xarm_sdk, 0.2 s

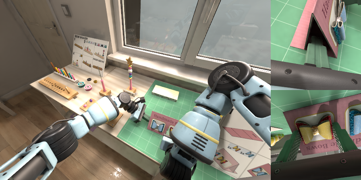R 389 -228 811, 71 -45 -54, 53 85 -1, 61. L 490 -135 778, -37 -75 -55, -90 45 0, 0. Base. Camera 193 -9 1317, 72 -8 -69, -11 -99 0
right.set_servo_cartesian([389.3, -228.0, 811.0, -178.9, 57.1, 149.0])
right.set_gripper_position(469)
left.set_servo_cartesian([490.1, -134.9, 778.3, -179.7, -56.4, -116.7])
left.set_gripper_position(0)
base.move(0.0, 0.0, 0.0)

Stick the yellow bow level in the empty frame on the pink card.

right.set_servo_cartesian([394.0, -230.6, 808.0, -179.0, 56.9, 149.0])
right.set_gripper_position(456)
left.set_servo_cartesian([488.8, -132.4, 763.8, -180.7, -54.6, -115.9])
base.move(0.1, 0.2, 0.0)
